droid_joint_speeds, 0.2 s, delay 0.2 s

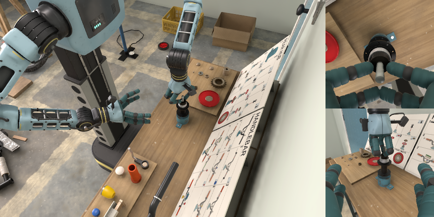R joints -39 65 -24 125 27 21 91, 319 -133 174, 63 76 -17, 77 -64 -1, 112, tips 19 -66 131, 19 66 131, -19 66 131, -19 -66 131. L joints 85 11 -112 89 -95 67 -37, 424 -6 131, 1 0 -100, -45 -89 0, 15, tips 19 16 109, 19 -16 109, -19 -6 104, -19 6 104. Torso joints 818. Base. Camera 706 -572 905, -33 51 -80, 88 48 -7

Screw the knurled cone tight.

[-0.01, 0.00, 0.01, 0.01, 0.00, 0.00, 0.00, 0.00, 0.000, 0.000, 0.000, 0.000, 0.000, 0.000, 0.000, 0.000, 0.000, 0.000, 0.000, 0.000, 0.02, 0.01, -0.02, -0.05, 0.05, -0.01, -1.16, 1.00, 0.000, 0.000, 0.000, 0.000, 0.000, 0.000, 0.000, 0.000, 0.000, 0.000, 0.000, 0.000, -0.001, 0.000, 0.000, 0.00]
